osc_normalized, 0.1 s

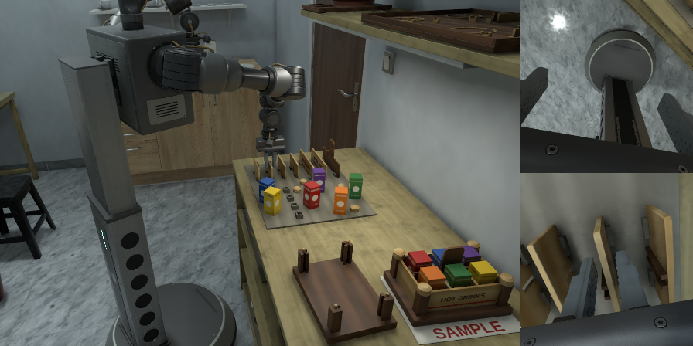R 509 -75 69, 0 0 -100, -89 45 0, 20. L 338 189 421, 0 0 -100, 0 -100 0, 110. Base. Camera -393 -1201 770, 53 71 -46, 79 -61 -2

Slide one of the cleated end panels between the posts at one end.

[0.000, 0.000, 0.000, 0.000, 0.000, 0.000, 0.63, 0.000, 0.000, 0.000, 0.000, 0.000, 0.000, -1.00, 0.000, 0.000, 0.000]
